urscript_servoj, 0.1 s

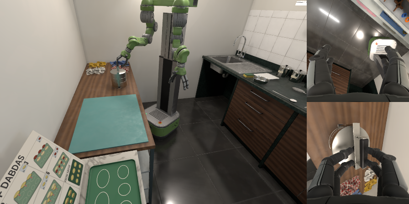R joints -22 -54 93 62 124 99 -154, 471 -155 224, 44 -29 -85, 70 -48 53, 27, tips 19 -18 146, 18 24 147, -18 25 147, -18 -18 146. L joints 44 -22 61 73 60 -148 106, 342 454 193, 0 0 -100, 0 -100 0, 126, tips 18 74 147, 18 -74 147, -18 -74 147, -18 74 147. Torso joints 819. Base. Camera 1250 1057 708, -61 -58 -54, -71 71 3
servoj([-0.3856, -0.9407, 1.6167, 1.0784, 2.1603, 1.7241, -2.6916]) # right
rq_move(201) # right
set_thumb([0.019, -0.018, 0.146]) # right
set_index([0.018, 0.024, 0.147]) # right
set_middle([-0.018, 0.025, 0.147]) # right
set_ring([-0.018, -0.018, 0.146]) # right
servoj([0.7716, -0.3857, 1.0708, 1.2782, 1.0441, -2.5764, 1.8434]) # left
rq_move(0) # left
set_thumb([0.018, 0.074, 0.147]) # left
set_index([0.018, -0.074, 0.147]) # left
set_middle([-0.018, -0.074, 0.147]) # left
set_ring([-0.018, 0.074, 0.147]) # left
set_torso([0.819])
set_base([0.000, 0.000, 0.0000])

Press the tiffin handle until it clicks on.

servoj([-0.3752, -0.9397, 1.6327, 1.0672, 2.1654, 1.7532, -2.7204]) # right
rq_move(221) # right
set_index([0.018, 0.014, 0.145]) # right
set_middle([-0.018, 0.014, 0.145]) # right
set_ring([-0.018, -0.017, 0.147]) # right
servoj([0.7716, -0.3858, 1.0743, 1.2757, 1.0466, -2.5795, 1.8459]) # left
set_base([0.000, 0.000, 0.0002])
